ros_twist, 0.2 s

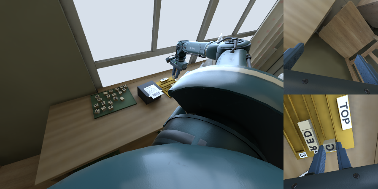R 312 -708 845, 1 1 -100, 94 -34 0, 23. L 549 172 1050, 0 0 -100, 0 100 0, 110. Base. Head -50 45. Camera 82 -62 1292, 46 -54 -71, -76 -65 0

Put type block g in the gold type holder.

right_twist: {linear: {x: -0.004, y: -0.016, z: -0.009}, angular: {x: -0.01, y: 0.00, z: 0.05}}
right_gripper: {position: 0.000}
left_twist: {linear: {x: 0.000, y: 0.000, z: 0.000}, angular: {x: 0.00, y: 0.00, z: 0.00}}
left_gripper: {position: 0.110}
cmd_vel: {linear: {x: 0.000, y: 0.000}, angular: {z: 0.00}}
head: {pan: 0.00, tilt: 0.00}
